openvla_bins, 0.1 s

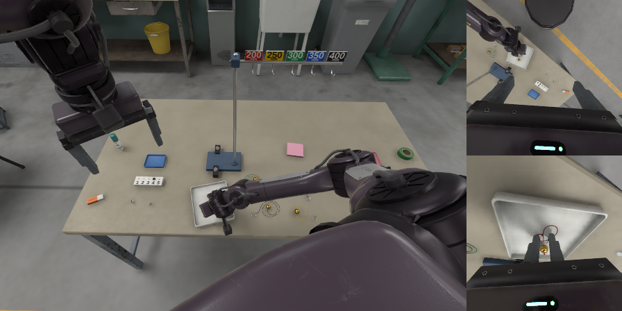R -78 190 858, -22 22 95, -88 37 -29, 16. L -198 -7 412, 0 62 79, -84 43 -34, 110. Camera 818, 0 -61 -79

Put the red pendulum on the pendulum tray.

128 128 128 128 128 128 84 128 128 128 128 128 128 255
